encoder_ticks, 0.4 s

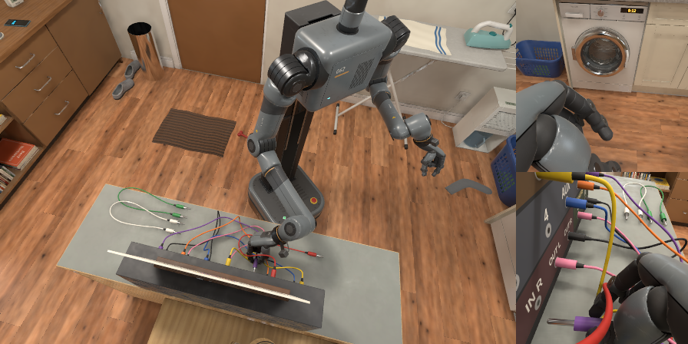R joints -5 16 3 91 -22 -99 151, 396 -514 56, 33 -33 -88, -83 -55 -11, 2, tips 17 33 123, 24 58 125, 6 45 64, -13 42 58. L joints -13 25 -26 126 -19 -80 115, 482 239 167, 48 -30 -83, -35 -93 14, 12, tips 17 -27 123, 25 -66 125, 6 -44 75, -13 -40 67. Torso joints 796. Base. Camera 594 -684 1076, -43 31 -85, 52 85 5
1993,2225,2077,3084,1798,923,3770,2,17,33,123,24,58,125,6,45,64,-13,42,58,1905,2332,1747,3477,1828,1132,3352,12,17,-27,123,25,-66,125,6,-44,75,-13,-40,67,796,0,0,2048

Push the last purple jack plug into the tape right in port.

2001,2206,2114,3046,1786,925,3785,0,18,39,122,24,52,123,6,45,65,-13,42,58,1905,2332,1747,3475,1828,1133,3352,12,17,-26,123,25,-66,125,6,-44,74,-13,-40,67,797,0,0,2048
